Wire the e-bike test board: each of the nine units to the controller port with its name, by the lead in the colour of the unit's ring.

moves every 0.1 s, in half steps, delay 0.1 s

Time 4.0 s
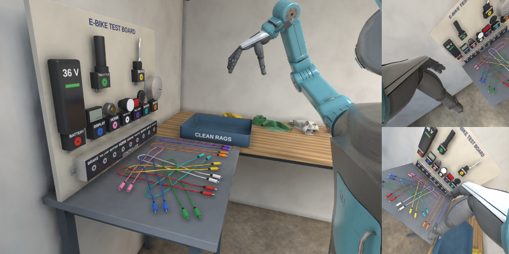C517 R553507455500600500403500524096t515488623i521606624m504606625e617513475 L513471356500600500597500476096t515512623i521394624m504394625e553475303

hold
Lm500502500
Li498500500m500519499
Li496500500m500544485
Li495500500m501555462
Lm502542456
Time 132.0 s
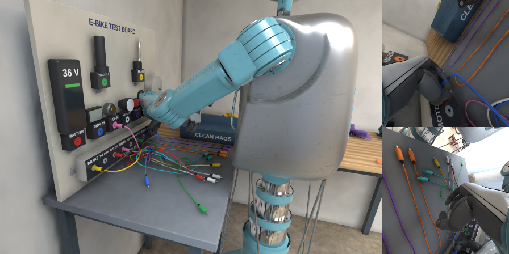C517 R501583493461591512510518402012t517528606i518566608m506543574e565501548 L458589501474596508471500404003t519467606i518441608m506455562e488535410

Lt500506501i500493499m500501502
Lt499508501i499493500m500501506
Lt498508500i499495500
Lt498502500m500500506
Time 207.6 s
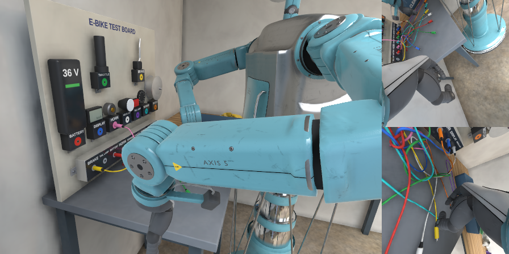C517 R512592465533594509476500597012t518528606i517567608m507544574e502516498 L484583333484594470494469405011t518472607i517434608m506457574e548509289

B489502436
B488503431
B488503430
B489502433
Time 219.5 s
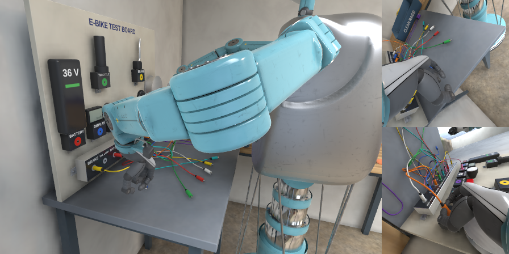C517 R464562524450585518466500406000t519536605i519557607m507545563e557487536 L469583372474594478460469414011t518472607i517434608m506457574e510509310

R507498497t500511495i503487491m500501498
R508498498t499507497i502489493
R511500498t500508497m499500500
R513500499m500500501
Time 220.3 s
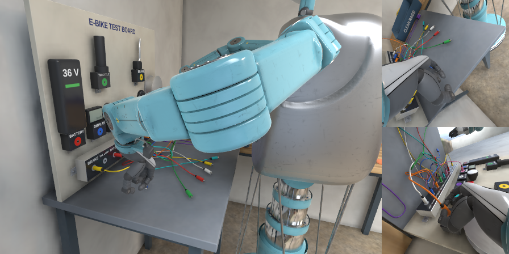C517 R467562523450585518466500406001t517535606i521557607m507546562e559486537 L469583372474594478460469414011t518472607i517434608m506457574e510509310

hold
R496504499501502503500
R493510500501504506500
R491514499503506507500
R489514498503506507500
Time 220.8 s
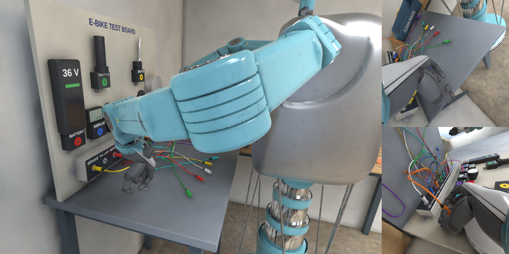C517 R466563523448583520464500407001t517535606i521557607m507546562e559487537 L469583372474594478460469414011t518472607i517434608m506457574e510509310

R489508498502504504500
R490502500
R492500502
R494500501
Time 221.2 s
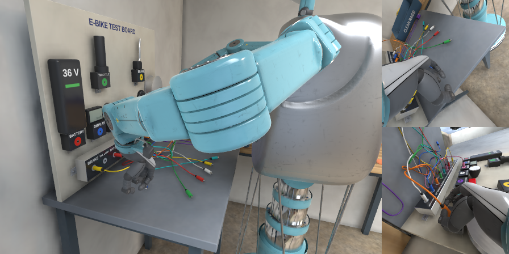C517 R464564523447582522462500407001t517535606i521557607m507546562e558489537 L469583372474594478460469414011t518472607i517434608m506457574e510509310

R495496504t502509496i500490493m500499501
R495490504
R495486504t502511495i501489492
R496484507t503513494i503486491
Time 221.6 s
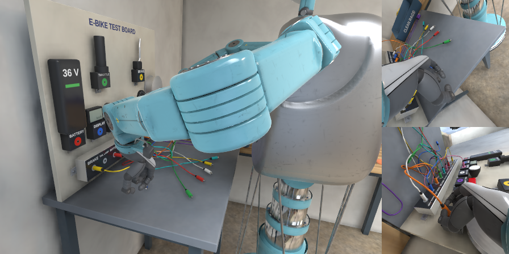C517 R463563523447582522463500407001t517535606i518558608m507545563e557488536 L469583372474594478460469414011t518472607i517434608m506457574e510509310

R494486508t503515493i504484489
R494486508t503517491i504482487
Rt502519489i504480484
R496490509t502521487i505478482
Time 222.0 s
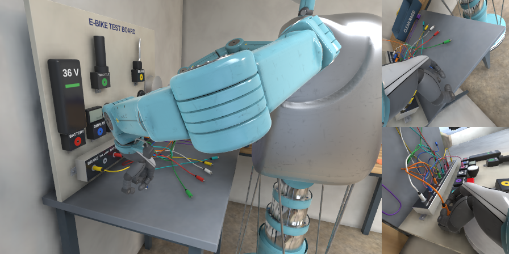C517 R463562523448582521463500407001t519536606i518558608m507545563e557487536 L469583372474594478460469414011t518472607i517434608m506457574e510509310

Ri505478482
hold
Rt502520488
R497494508
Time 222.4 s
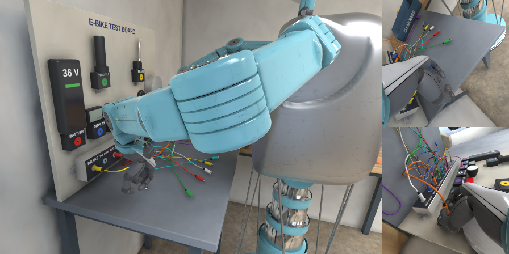C517 R463562523448582521463500407001t519536606i519558608m507545563e557487536 L469583372474594478460469414011t518472607i517434608m506457574e510509310

R499496504
R502500504
R501500506
R499498509
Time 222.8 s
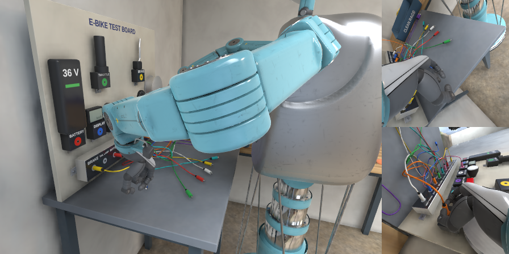C517 R463562523447582522463500407000t519536606i519558608m507545563e557487536 L468583372474594478460469414011t518472607i517434608m506457574e510509310

R495494511
R491492513
R487492515
R483492518
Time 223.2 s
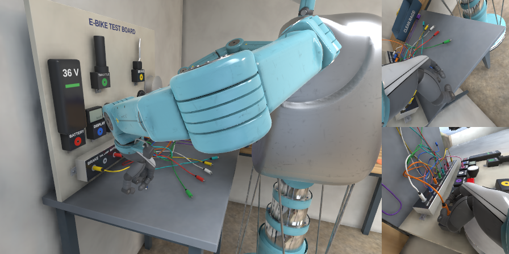C517 R463563523448583521463500407000t519536606i519558608m507545563e557488536 L469583372474594478460469414011t518472607i517434608m506457574e510509310

R479490520
R478490521
R481488521t502520487i504478484
hold
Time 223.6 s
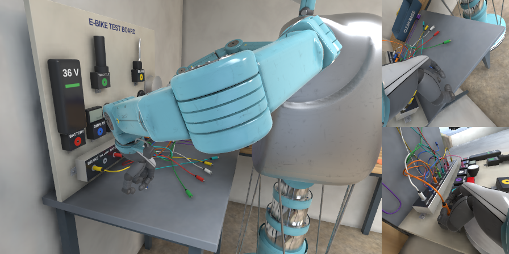C517 R462563524448583521464500407000t519537604i519558608m507545563e556489535 L469583372474594478460469414011t518472607i517434608m506457574e510509310

hold
hold
hold
R489488519
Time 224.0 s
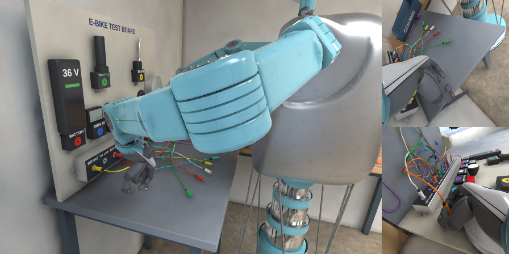C517 R461563525448583521464500407000t519538604i519559608m507545563e555489535 L469583372474594478460469414011t518472607i517434608m506457574e510509310

R487486523
R485484522
R485482519
R486482517
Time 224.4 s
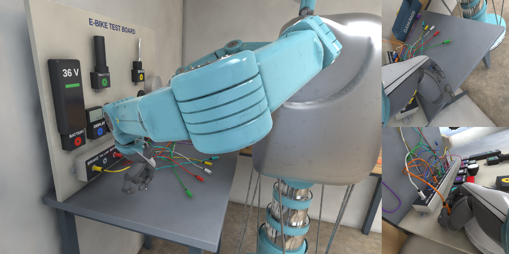C517 R461563525448583521464501407000t519538604i519559608m507545563e555489534 L469583372474594478460469414011t518472607i517434608m506457574e510509310

R485484514
R485486514
R484488516
R486490517
R487490520
R487488523
R487486523
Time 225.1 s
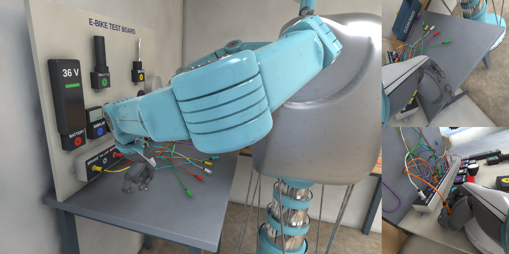C517 R461563525448583520464500407000t519538604i519559608m507545563e555490535 L469583372474594478460469414011t518472607i517434608m506457574e510509310

R487486520
R485486519
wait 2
R493492510
R502498504
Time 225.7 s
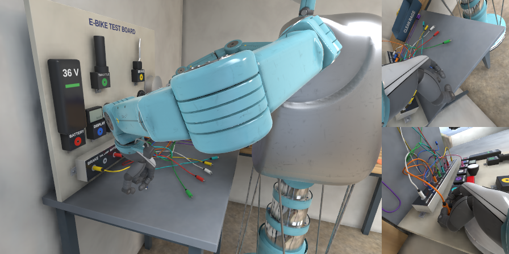C517 R461563525448583521463501407000t519538604i519559608m507545563e555489535 L469583372474594478460469414011t518472607i517434608m506457574e510509310

R504500501
R504500498
R503498499
R502498501t502515491i503482488
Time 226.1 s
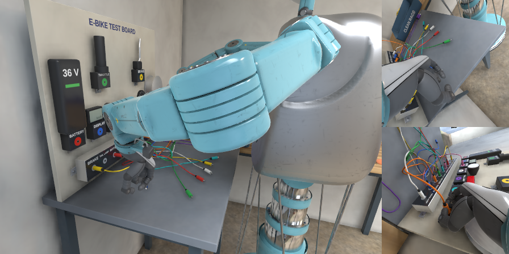C517 R461563525447582522462500407000t518538604i519559608m507545563e556489536 L468583372474594478460469414011t518472607i517434608m506457574e510509310

Rt501505498i501493497
Rt500499500i500500501
R501498503t500499500i500501500
Rt500498500i500501499
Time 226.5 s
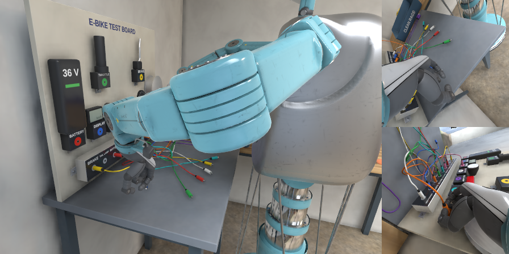C517 R462562525447582522462500407002t517536605i519561609m507545563e556488536 L469583372474594478460469414011t518472607i517434608m506457574e510509310

Rt501498500i500502499
Rt500494501i499505499m500500502
Rt500493501i499506499m500499506
Rt500495501
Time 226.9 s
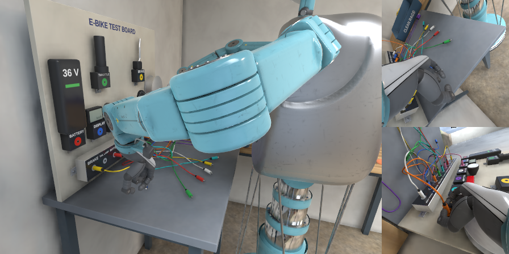C517 R461562525447582522462500408009t517531605i518565608m507544565e557489536 L469583372474594478460469414011t518472607i517434608m506457574e510509310

Rt500497501i499501500m500500506
Rm499500506
Ri500499500e498492496
Re493486493
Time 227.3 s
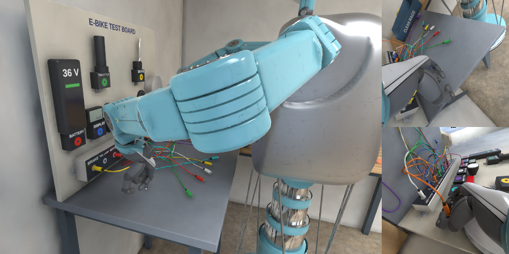C517 R462563525447582522462500408012t518528606i517567608m506544573e556488535 L469583372474594478460469414011t518472607i517434608m506457574e510509310

Re490484490
Rm500500501e494484491 L502500501
R509486497 L510500514503506502500
R522470493 L520500531507512504500
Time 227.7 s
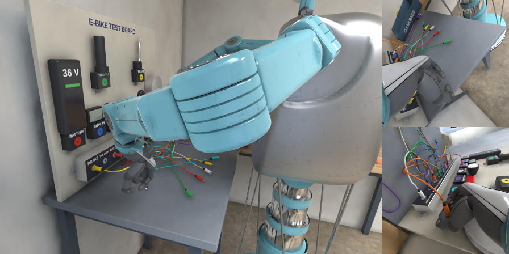C517 R462562524447582522462500407012t518528606i518566608m506544574e555484534 L469583373473594479459470414011t518472607i517434608m506457574e510509310

R542474488500506500500 L533498551510518507500
R560492480499514497500 L545498569514524507500
R565516476501524496500 L553500579516528508500
R562532477501532496500 L553500579519528508500
